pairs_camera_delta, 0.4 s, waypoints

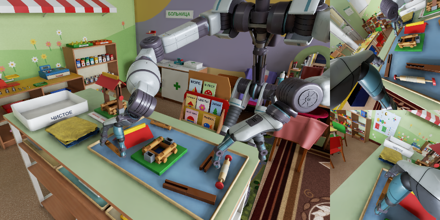R -217 153 837, -14 94 31, -78 -30 55, 109, tips 21 -5 154, 30 118 157, 5 130 154. L 235 155 637, -1 90 44, 99 -6 13, 119, tips 21 20 148, 30 -134 152, 6 -137 151. Camera 563, 1 -90 -44

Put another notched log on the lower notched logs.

R: position x=+82 y=-28 z=-28 rotation rx=-4.2 ry=-4.8 rz=+2.1 grip=-14 thumb thumb_x=+0 thumb_y=+9 thumb_z=+2 index index_x=+0 index_y=+0 index_z=+0 middle middle_x=+1 middle_y=-9 middle_z=+1 | L: position x=+1 y=+0 z=+0 thumb thumb_x=+0 thumb_y=+0 thumb_z=+0 index index_x=+0 index_y=-5 index_z=-3 middle middle_x=+0 middle_y=+0 middle_z=+0
